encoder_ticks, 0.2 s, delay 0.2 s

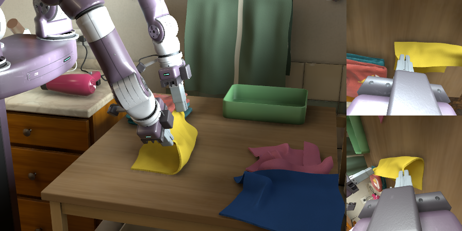R joints 10 36 50 64 63 49 -64, 510 -121 899, 15 65 -75, 11 -76 -64, 3. L joints -16 30 32 90 -12 15 24, 492 79 916, 23 -1 -97, -5 -100 0, 3. Torso joints 756. Base. Camera 850 -1221 1383, -26 90 -34, 96 28 -1
2167,2462,2613,2774,2759,2601,1317,3,1868,2394,2414,3070,1912,2217,2323,3,756,0,0,2048

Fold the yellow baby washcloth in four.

2171,2451,2636,2804,2752,2591,1316,0,1862,2388,2444,3102,1908,2189,2336,0,756,0,0,2048
